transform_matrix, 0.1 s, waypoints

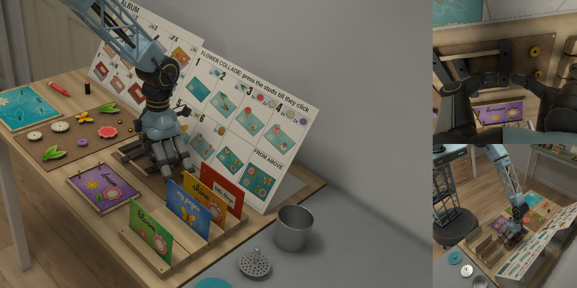R 865 -70 846, -3 -8 -100, -29 -95 8, 23, tips 0 -24 158, 30 125 157, 0 22 160, -30 123 158. Base. Camera 110 -757 1666, 67 45 -59, 61 -79 10
matrix: 0.956 -0.291 -0.034 0.865 -0.293 -0.953 -0.076 -0.070 -0.010 0.083 -0.997 0.846; gripper: 0.023; thumb: 0.000 -0.024 0.158; index: 0.030 0.125 0.157; middle: 0.000 0.022 0.160; ring: -0.030 0.123 0.158
base: 0.000 0.000 0.000

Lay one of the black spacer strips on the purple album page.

matrix: 0.957 -0.288 -0.044 0.866 -0.290 -0.954 -0.075 -0.070 -0.021 0.085 -0.996 0.837; gripper: 0.022; index: 0.030 0.124 0.157; ring: -0.030 0.125 0.157
base: -0.001 0.000 0.000
